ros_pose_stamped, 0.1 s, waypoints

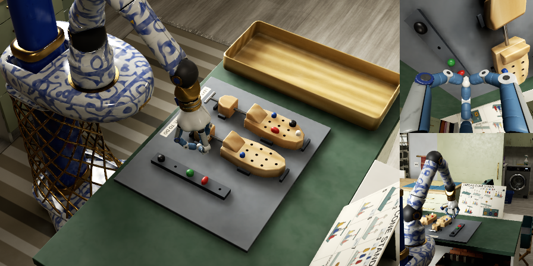R 512 -85 108, 22 -3 -97, 85 50 18, 13, tips 0 -15 132, 13 7 132, -13 6 132. Base. Camera 1097 -1032 1357, -36 58 -73, 84 54 1
pose: {position: {x: 0.5117, y: -0.0849, z: 0.1077}, orientation: {x: 0.498, y: 0.860, z: 0.045, w: 0.103}}
gripper: {position: 0.0131}
thumb: {thumb_x: 0.0000, thumb_y: -0.0151, thumb_z: 0.1319}
index: {index_x: 0.0125, index_y: 0.0069, index_z: 0.1319}
middle: {middle_x: -0.0126, middle_y: 0.0064, middle_z: 0.1317}
base: {forward: 0.0000, left: 0.0000, turn_left: 0.000}

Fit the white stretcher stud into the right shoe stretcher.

pose: {position: {x: 0.5787, y: -0.0450, z: 0.1187}, orientation: {x: 0.492, y: 0.858, z: 0.063, w: 0.135}}
gripper: {position: 0.0093}
thumb: {thumb_x: 0.0000, thumb_y: -0.0140, thumb_z: 0.1308}
index: {index_x: 0.0098, index_y: 0.0056, index_z: 0.1301}
middle: {middle_x: -0.0096, middle_y: 0.0051, middle_z: 0.1300}
base: {forward: -0.0001, left: -0.0002, turn_left: 0.000}
